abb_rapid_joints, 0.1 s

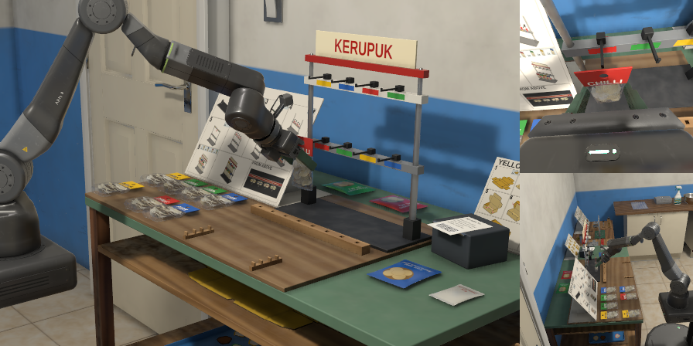R joints 33 40 71 49 34 -66, 660 -335 149, 77 0 -64, 0 -100 0, 63. Torso joints 392. Base. Camera -591 -1712 617, 61 75 -26, 78 -63 1
MoveAbsJ [33.4,40.1,70.6,48.7,34.2,-66.0], vmax, fine, tool0;
g_MoveTo 63.3;
Set_torso [391.7];
Set_base [0.0,0.0,0.0];

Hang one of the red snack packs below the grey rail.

MoveAbsJ [32.9,40.5,70.0,46.9,34.2,-64.2], vmax, fine, tool0;
g_MoveTo 58.5;
Set_base [0.0,-0.1,0.0];
